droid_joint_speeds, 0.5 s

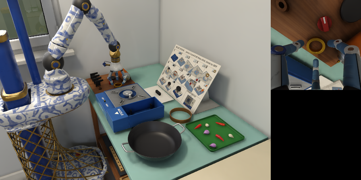R joints -8 32 7 121 -7 28 7, 436 91 51, -1 0 -100, 97 24 -1, 68, tips 0 -42 146, 36 21 146, -36 21 147. Torso joints 524. Base. Camera 54 -1198 738, 32 81 -50, 92 -39 -5

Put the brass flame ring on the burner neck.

[-0.04, 0.14, -0.05, 0.00, -0.03, -0.16, 0.03, 0.59, 0.000, 0.010, 0.000, -0.009, -0.004, 0.000, 0.009, -0.006, 0.000, 0.000, 0.000, 0.000, 0.000]
